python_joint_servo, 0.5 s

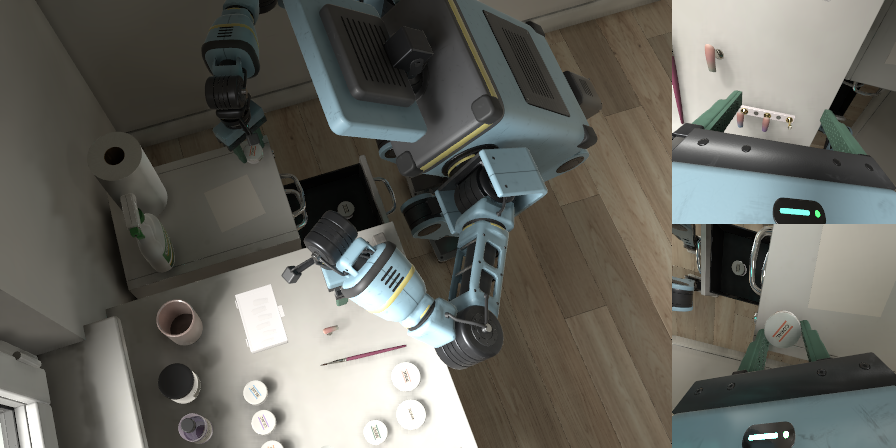R joints 140 28 -85 96 -77 88 -49, 568 -70 661, -9 19 -98, 89 46 0, 45. L joints 164 61 -86 111 113 -111 55, 491 315 801, 0 0 -100, 0 -100 0, 110. Torso joints 79. Camera 601 707 2152, -10 -34 -94, -95 31 -1
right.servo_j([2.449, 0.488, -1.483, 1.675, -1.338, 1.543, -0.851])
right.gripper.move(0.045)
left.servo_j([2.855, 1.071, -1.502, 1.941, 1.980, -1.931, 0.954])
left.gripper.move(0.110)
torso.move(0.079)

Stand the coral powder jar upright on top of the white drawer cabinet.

right.servo_j([2.428, 0.505, -1.532, 1.657, -1.371, 1.493, -0.891])
right.gripper.move(0.035)
left.servo_j([2.857, 1.069, -1.501, 1.938, 1.982, -1.933, 0.954])
torso.move(0.078)
